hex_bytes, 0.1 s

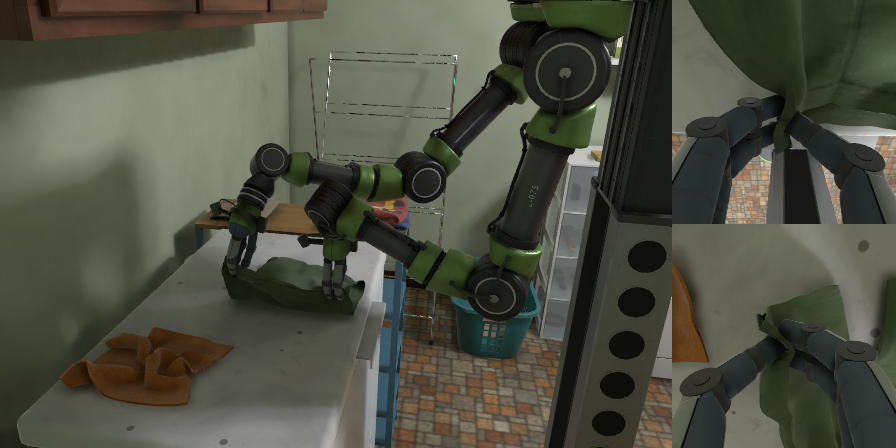R -207 531 1110, -22 97 4, 29 2 96, 0, tips 0 -8 145, 12 4 147, -12 5 146. L 11 578 1094, -1 100 0, 27 0 96, 0, tips 0 7 146, 12 -7 148, -12 -6 147. Base. Camera 1496, 1 36 93, 100 -2 0

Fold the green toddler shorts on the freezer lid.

82089079F800800800FFF8008008008008008008008008008008487CB8027FD81AFF3800800800800800800800800800800800800
